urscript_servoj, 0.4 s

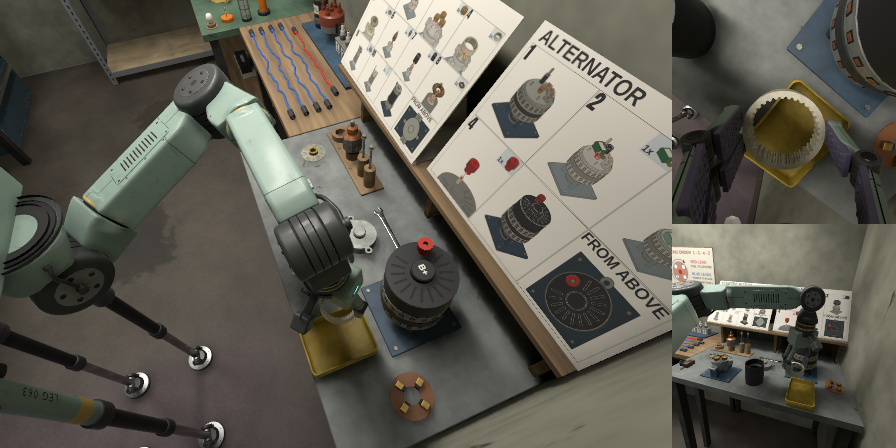R joints -33 108 77 114 76 98 57, 628 -177 115, 12 9 -99, 64 -77 1, 69. Torso joints 584. Base. Camera 562 -398 679, 17 54 -82, 93 -35 -4
servoj([-0.5697, 1.8831, 1.3448, 1.9927, 1.3218, 1.7153, 0.9945])
rq_move(109)
set_torso([0.584])
set_base([0.000, 0.000, 0.0000])

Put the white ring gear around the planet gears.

servoj([-0.8759, 1.8449, 1.2175, 2.1280, 1.2831, 1.7684, 1.1736])
rq_move(121)
set_base([0.000, 0.000, 0.0001])
